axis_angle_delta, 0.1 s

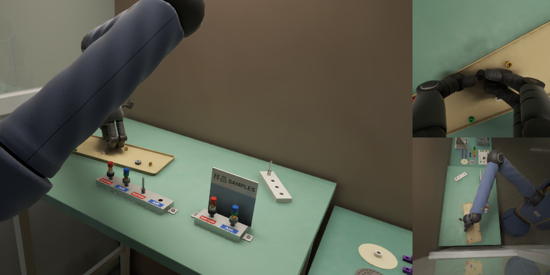R 716 -500 10, 1 -1 -100, -94 -35 0, 12, tips 0 -19 158, 15 16 160, -15 14 159. Base. Camera -394 -479 501, 88 -30 -37, -28 -95 9

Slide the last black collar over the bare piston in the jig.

position: 0.0 0.0 0.4; gripper: 0.8; thumb: 0.0 0.2 -0.1; index: 0.0 -0.2 0.0; middle: 0.0 0.0 0.0
base: 0.0 0.0 0.0
